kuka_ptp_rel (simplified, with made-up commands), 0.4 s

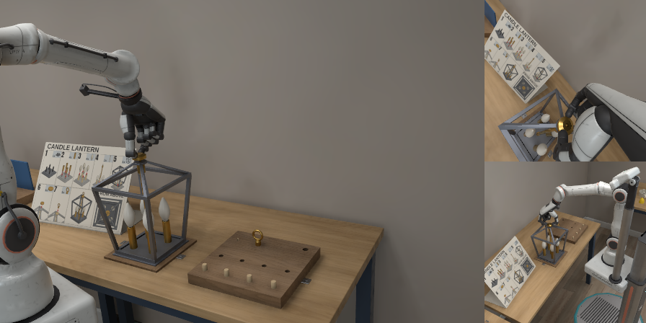R joints -15 -4 112 -3 54 -37, 528 176 275, -13 -8 -99, 83 53 -16, 19, tips 24 39 154, 24 93 156, 9 64 89, -14 60 80, -31 59 73. Torso joints 576. Base. Camera -231 -965 680, 69 65 -31, 67 -74 -6

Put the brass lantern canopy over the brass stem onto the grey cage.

PTP_REL {A1 -0.02, A2 0.27, A3 0.90, A4 0.61, A5 -1.36, A6 0.11}
GRIP(3.8)
